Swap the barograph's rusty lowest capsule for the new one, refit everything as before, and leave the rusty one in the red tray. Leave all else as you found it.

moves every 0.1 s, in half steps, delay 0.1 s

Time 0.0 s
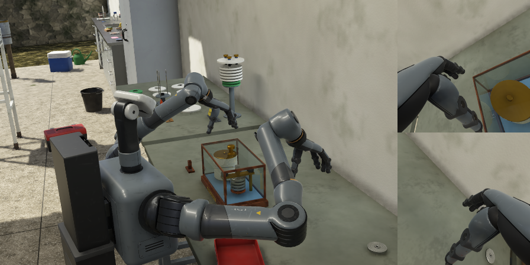C520 R581664604499600500588501547096t517487622i529606624m506607625r482607621e548656511 L514653694500600500412500452096t517513622i529394623m506393625r482393621e420658695

hold
R500498500 L500498500
R500492500e500492500 L500492500e500492500
R500484500e500484500 L500484500e500484500
R499476499e500476500 L499476499e500476500
R499470499e500470500 L499470499e500470500
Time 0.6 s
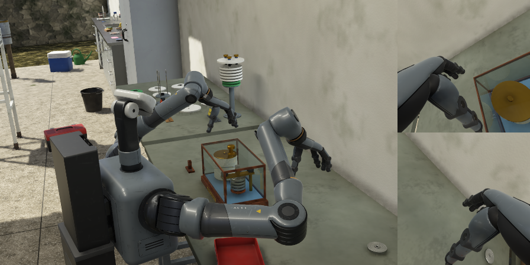C520 R581662604499600500588501547096t517487622i529606624m506607625r482607621e548654511 L514651695500600500412500452096t517513622i529394623m506393625r482393621e420656695

R500462500e500462500 L500464500e500462500
R500456500e500458500 L500456500e500458500
R500450500e500456503 L500450500e504454498
R500446500e500454503 L500446500e504452498
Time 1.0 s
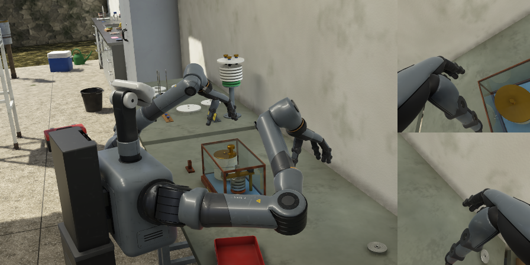C520 R581654604499600500588501548096t517487622i529606624m506607625r482607621e548646511 L514643695500600500412500452096t517513622i529394623m506393625r482393621e420649695

R500452500e500454500 L499452499e503454500
R500458500e500458500 L499458499e500458500
R499464499e500464500 L500464500e500464500
R500462500e500462500 L501462501e500462500
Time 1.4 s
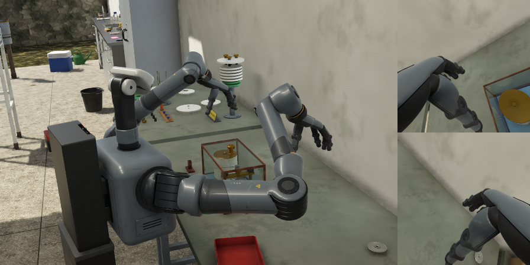C520 R581643604499600500588501548096t517487622i529606624m506607625r482607621e548636511 L514632694500600500412500452096t517513622i529394623m506393625r482393621e421639695

R500464500e499462499 L500462500e500462500
R500462500e499460499 L499460499e500460500
R499458499e499456499 L499456499e500456500
R499454499e500454500 L500454500e500454500
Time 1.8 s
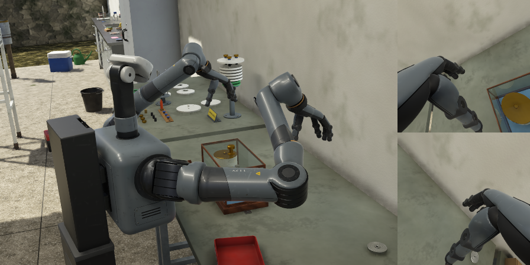C520 R581635604499600500588501548096t517487622i529606624m506607625r482607621e548628511 L514623695500600500412500452096t517513622i529394623m506393625r482393621e421630695

R500456500e500456500 L500456500e500454500
R500454500e500456500 L500454500e500454500
R500458500e500458500 L500458500e500458500
R500460500e500460500 L500462500e500462500
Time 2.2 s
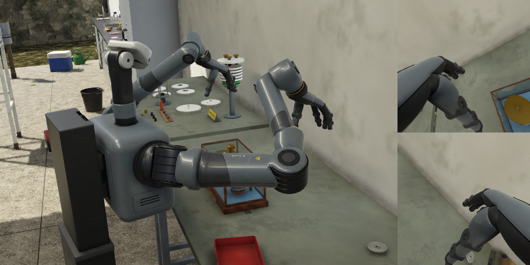C520 R581625604499600500588501548096t517487622i529606624m506607625r482607621e548618511 L514613695500600500412500452096t517513622i529394623m506393625r482393621e421620695

R500462500e500462500 L500462500e500462500
R500462500e500464500 L500462500e500462500
R500466500e500466500 L500466500e500466500
R500470500e500470500 L500470500e500470500
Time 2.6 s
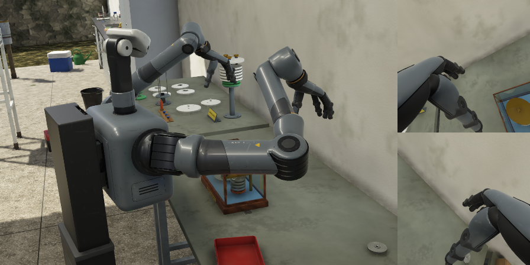C520 R581616604499600500588501548096t517487622i529606624m506607625r482607621e548609511 L514605695500600500412500452096t517513622i529394623m506393625r482393621e421611695

R500472500e500472500 L500472500e499472499
R500462500e500464500 L500464500e500466500
R499464499e499464499 L499464499e500464500
R499464499e500464500 L499462499e500464500
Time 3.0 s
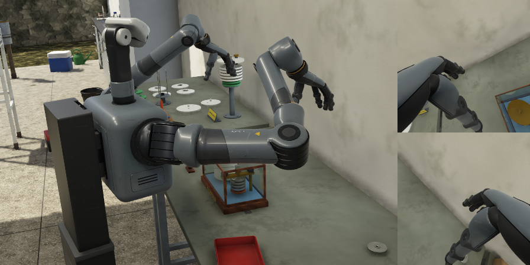C520 R581609604499600500588501548096t517487622i529606624m506607625r482607621e548602511 L514598695500600500412500452096t517513622i529394623m506393625r482393621e421604695

R500460500e500460500 L500460500e500460500
R500460500e500460500 L500460500e500460500
R500462500e500462500 L500462500e500462500
R500464500e500464500 L500462500e500464500
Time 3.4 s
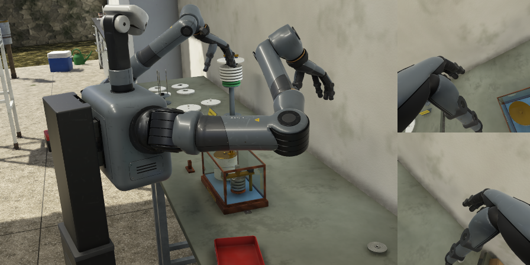C520 R581600604499600500588501548096t517487622i529606623m506607625r482607621e548594511 L514589695500600500412500452096t517513622i529394623m506393625r482393621e421596695

R500464500e500466500 L499464499e499464499
R499462499e500462500 L499464499e499462499
R499458499e499456499 L500458500e500458500
R501458499e500456497 L500456500e500456500
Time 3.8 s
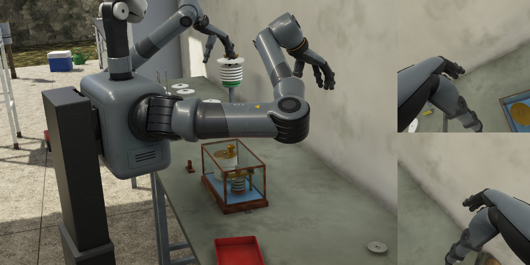C520 R581592604499600500588501548096t517487622i529606623m506607625r482607621e548585511 L514581695500600500412500452096t517513622i529394623m506393625r482393621e421588695

R500462500e500462500 L500462500e500462500
R500468500e500468500 L500468500e500468500
R500476500e499474499 L500476500e497472497
R500484500e500480497 L500486500e493478499
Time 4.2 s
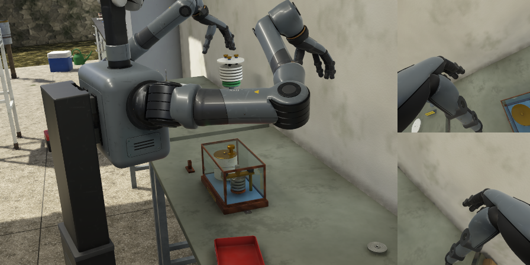C520 R581584604499600500588501548096t517487622i529606623m506607625r482607621e548577511 L514573695500600500412500452096t517513622i529394623m506393625r482393621e421579695

Re500486497 L501494499
L499498499
hold
hold
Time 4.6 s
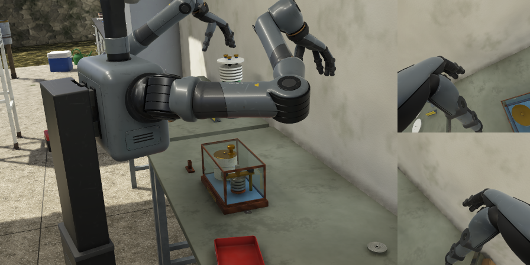C520 R581582604499600500588501547096t517487622i529606623m506607625r482607621e548574510 L514571694500600500412500452096t517513622i529394623m506393625r482393621e420576695

hold
hold
B500500497
B500500491
B500500483
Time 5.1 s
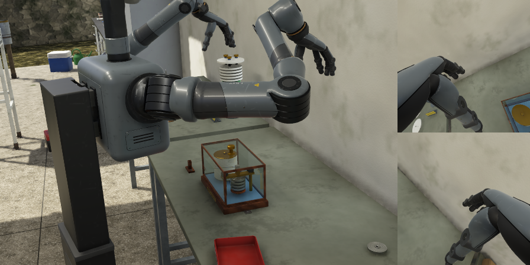C520 R581582604499600500588501547096t517487622i529606623m506607625r482607621e548574510 L514571694500600500412500452096t517513622i529394623m506393625r482393621e420576695

B500500474
R501500496 L504498496 B500500466
R503500494 B500500460
B500500453
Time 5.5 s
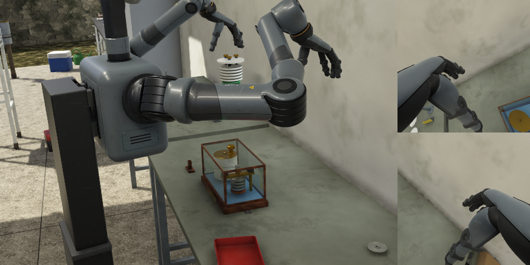C520 R583582593499600500591501541096t517487622i529606623m506607625r482607621e544574502 L523571688500600500409500458096t517513622i529394623m506393625r482393621e430576695

R500498497 L501500499 B500500447
B500500441
B500500436
L500498497 B500500431
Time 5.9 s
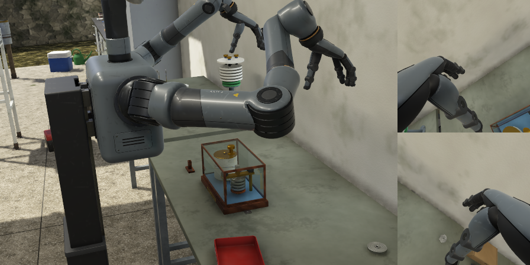C520 R586582569499600500596501526096t517487622i529606623m506607625r482607621e533574485 L542571672500600500404500473096t517513622i529394623m506393625r482393621e451576694

R500500497 B500500427
B500500423
B500500419
R497498497 B500500418
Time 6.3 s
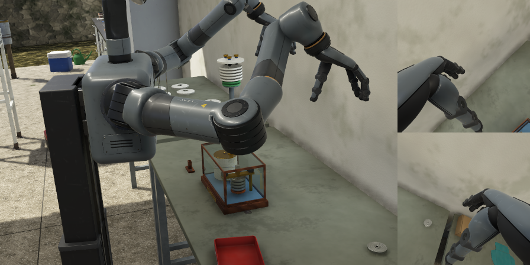C520 R584582535499600501600501505096t517487622i529606623m506607625r482607621e513574465 L563571645500600500400500495096t517513622i529394623m506393625r482393621e479576686

B500500417
B500500417
B500500417
B500500418
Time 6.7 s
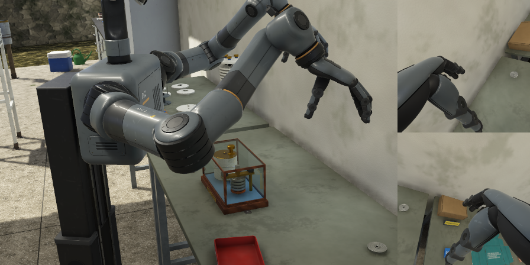C520 R571582498499600501598501480096t517487622i529606623m506607625r482607621e486574447 L580571610500600500402500520096t517513622i529394623m506393625r482393621e508576671

B500500420
B500500422
B500500426
B500500430
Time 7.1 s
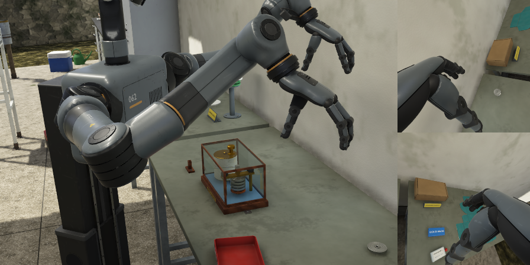C520 R551582466500600501590501456096t517487622i529606623m506607625r482607621e456574438 L586571572500600500410500543096t517513622i529394623m506393625r482393621e532576649

B500500435
R501500501 B500500441
B500500447
L500500503 B500500454
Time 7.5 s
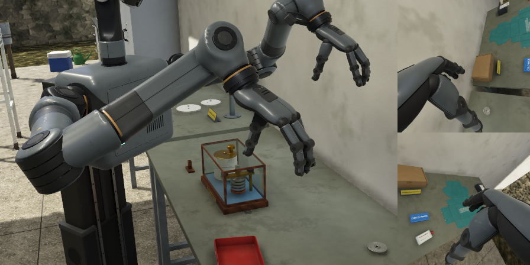C520 R529582443500600501579501439096t517487622i529606623m506607625r482607621e430574435 L585571541500600500420500560096t517513622i529394623m506393625r482393621e547576627

R502498504 B500500460
B500500467
L500500503 B500500475
L502500504 B500500482
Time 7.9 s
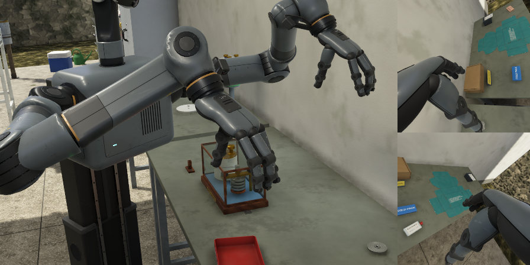C520 R513582432500600501571501430096t517487622i529606623m506607625r482607621e414574437 L580571521500600500429500570096t517513622i529394623m506393625r482393621e554576612

R503500503 L502500504 B500500490
B497500497
B486500501
B471500501
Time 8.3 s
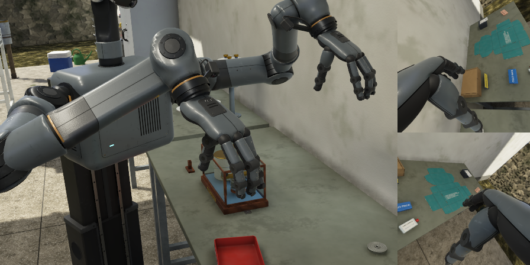C520 R508582429500600501568501427096t517487622i529606623m506607625r482607621e409574438 L579571516500600500431500573096t517513622i529394623m506393625r482393621e555576608

B458500501
B453500500
B457500500
B469500500
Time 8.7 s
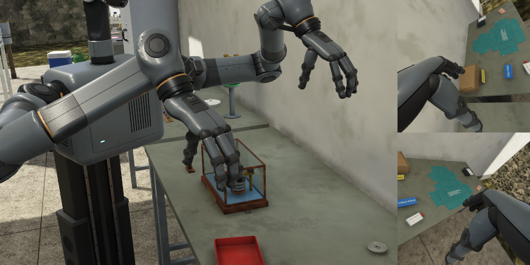C520 R498583441500600501568501427096t517487622i529606623m506607625r482607621e399574449 L569572528500600500431500572096t517513622i529394623m506393625r482393621e544576620

B486500500
B498500503
B502500509
B501500517
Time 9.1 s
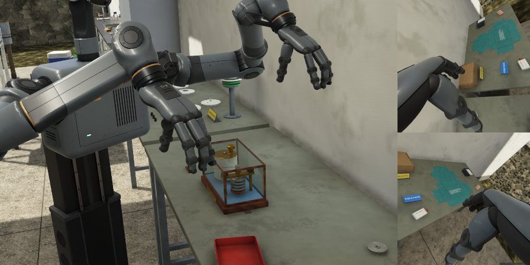C520 R491581449501600500569500427096t517487622i529606623m506607625r482607621e393574456 L561570537501600499431501572096t517513622i529394623m506393625r482393621e538576627

B500500524
R487486520 L485488522 B500500531
B499500537
B499500542
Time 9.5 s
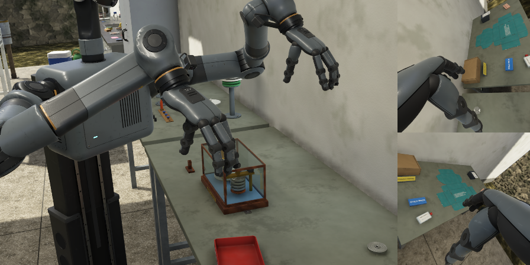C520 R501582453500600501573501432096t517487622i529606623m506607625r482607621e402574454 L565571545500600500426500568096t517513622i529394623m506393625r482393621e535576634

B500500547
B501500553
L501502501 B501500559
R498496509 B500500563
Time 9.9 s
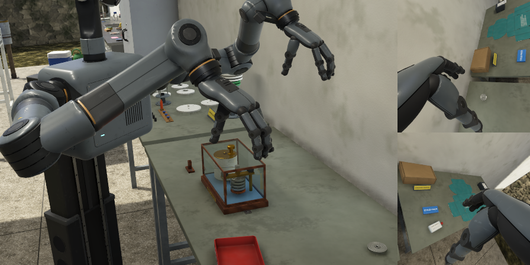C520 R519582466500600501582501443096t517487622i529606623m506607625r482607621e420574454 L569571567500600500417500556096t517513622i529394623m506393625r482393621e526576651

B499500568
B499500573
B500500576
B500500578
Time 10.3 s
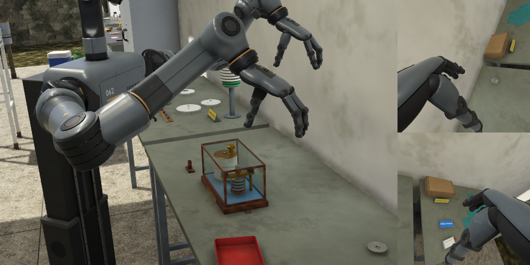C520 R539582491500600501592501461096t517487622i529606623m506607625r482607621e446574458 L568571600500600500408500538096t517513622i529394623m506393625r482393621e509576673

L501500499 B500500580
B500500583
B500500583
B500500584
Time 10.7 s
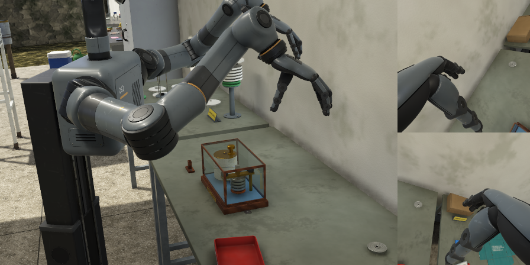C520 R558582524499600501599501484096t517487622i529606623m506607625r482607621e475574469 L560571636500600500401500515096t517513622i529394623m506393625r482393621e485576693

B500500585
B500500584
B500500582
B500500580
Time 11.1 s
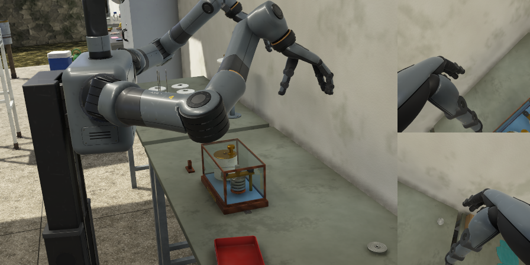C520 R568582563499600500599501510096t517487622i529606623m506607625r482607621e502574488 L541571671500600500401500489096t517513622i529394623m506393625r482393621e454576707

B500500579
B500500576
B500500572
B500500568
